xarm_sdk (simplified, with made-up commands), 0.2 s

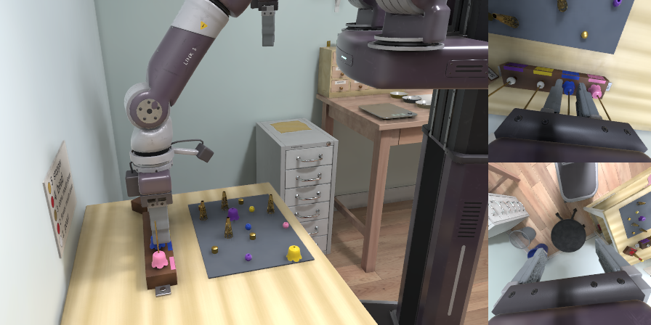R 322 -138 330, 0 0 -100, 0 100 0, 94. L 492 382 57, 0 0 -100, -31 95 0, 29. Base. Camera 285 980 431, 9 -92 -37, -100 -9 -2
right.set_servo_cartesian([321.9, -137.6, 330.4, -179.9, -0.1, 180.0])
right.set_gripper_position(850)
left.set_servo_cartesian([492.1, 381.8, 57.2, 180.0, 0.0, -161.9])
left.set_gripper_position(258)
base.move(0.0, 0.0, 0.0)

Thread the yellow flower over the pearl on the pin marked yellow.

right.set_servo_cartesian([321.7, -137.7, 330.5, -180.0, -0.1, 180.0])
left.set_servo_cartesian([456.2, 374.5, 69.1, 180.0, -0.1, -161.9])
base.move(-0.2, 0.0, 0.0)
